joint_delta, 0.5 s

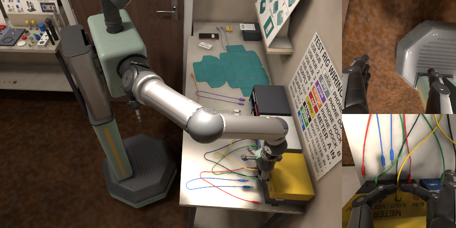R joints -38 111 11 86 -59 21 32, 451 -597 907, 4 6 -100, 36 93 7, 6, tips 0 -14 129, 23 96 134, 0 10 130, -23 96 135. L joints 29 41 -128 90 -3 -41 -150, 98 254 470, 0 0 -100, 0 -100 0, 126, tips 0 76 145, 23 -74 147, 0 -74 147, -23 -74 147. Torso joints 731. Base. Camera -43 -900 1891, 21 58 -79, 93 -36 -2

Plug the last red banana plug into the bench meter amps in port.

R591473465534445480487509t500496500i500505495m500505501r500507494 L499500499500502499499500 B500500500
